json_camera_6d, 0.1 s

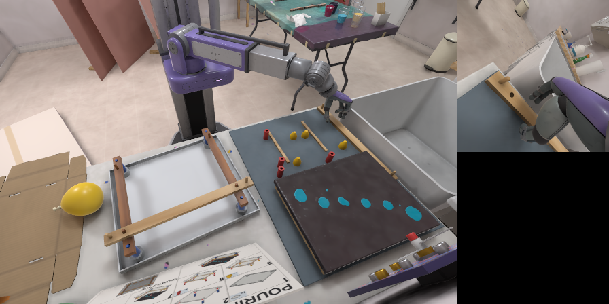R 446 -145 897, 13 85 52, 95 -26 18, 52, tips 14 14 122, 24 81 123, 6 81 123, -8 32 78, -18 32 70. Base. Camera 639, -3 -64 -76
{"arm": {"position": [0.446, -0.145, 0.897], "rotation": [-0.281, -0.469, 0.837, 0.950, -0.257, 0.175], "gripper": 0.052, "thumb": [0.014, 0.014, 0.122], "index": [0.024, 0.081, 0.123], "middle": [0.006, 0.081, 0.123], "ring": [-0.008, 0.032, 0.078], "little": [-0.018, 0.032, 0.070]}, "base": [0.000, 0.000, 0.000]}

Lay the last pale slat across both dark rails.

{"arm": {"position": [0.447, -0.150, 0.890], "rotation": [-0.281, -0.469, 0.837, 0.950, -0.257, 0.175], "gripper": 0.053, "thumb": [0.014, 0.014, 0.122], "index": [0.024, 0.081, 0.123], "middle": [0.006, 0.081, 0.123], "ring": [-0.009, 0.032, 0.078], "little": [-0.018, 0.032, 0.070]}, "base": [0.000, 0.000, 0.000]}
